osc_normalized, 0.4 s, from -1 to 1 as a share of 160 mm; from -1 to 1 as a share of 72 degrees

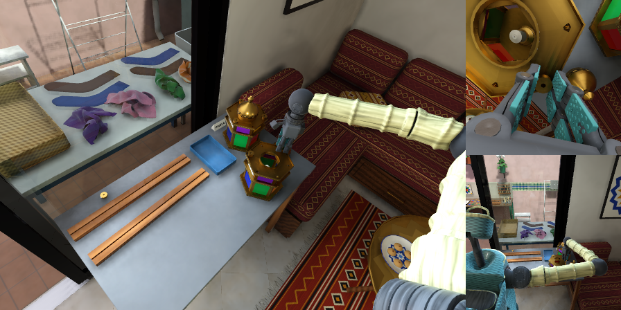R 609 -593 195, -1 -1 -100, 69 -73 0, 22. Base. Camera 278 83 948, 42 -48 -77, -63 -76 13

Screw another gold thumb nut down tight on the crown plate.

[-0.003, 0.001, 0.000, 0.000, -0.003, -0.615, 0.65, 0.000, 0.000, 0.000]
